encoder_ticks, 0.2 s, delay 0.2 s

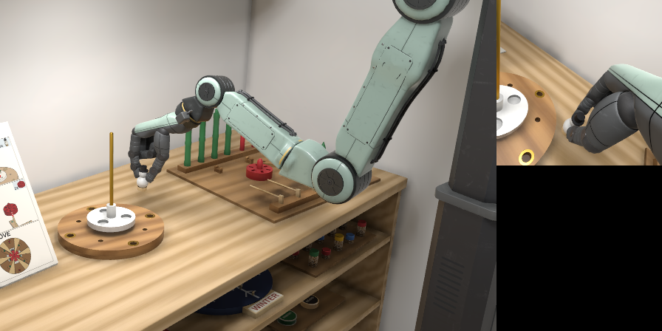R joints -12 12 102 12 -73 -2, 637 198 100, 3 20 -98, 95 31 9, 4, tips 20 39 148, 21 71 150, 8 54 76, -14 52 68. Torso joints 718. Base. Camera -594 1101 726, 66 -66 -36, -69 -72 7
1907,2188,3211,2190,1218,2029,4,20,39,148,21,71,150,8,54,76,-14,52,68,718,0,0,2048

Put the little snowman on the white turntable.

1838,2276,3092,2314,1176,1854,0,22,52,145,23,60,146,8,54,76,-14,51,68,718,0,0,2048
